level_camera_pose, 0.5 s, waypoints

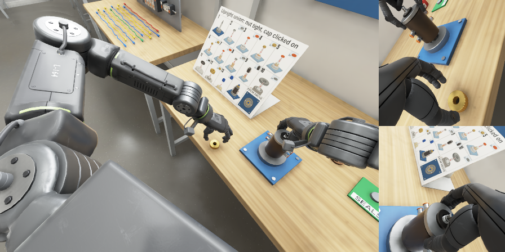R 279 413 258, 2 100 9, 14 -9 99, 50, tips 13 8 105, 20 70 105, 5 71 105, -9 36 47, -18 35 43. L 91 483 303, 0 100 0, -100 0 5, 48, tips 13 -9 104, 20 -70 105, 5 -69 105, -8 -34 56, -18 -33 51. Base. Camera 527, 0 80 60, 100 0 0
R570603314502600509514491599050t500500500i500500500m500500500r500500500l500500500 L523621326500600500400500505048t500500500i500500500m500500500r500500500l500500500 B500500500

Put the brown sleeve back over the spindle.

R570607314502600509514491599056t500497500i500504500m500504500l501499501
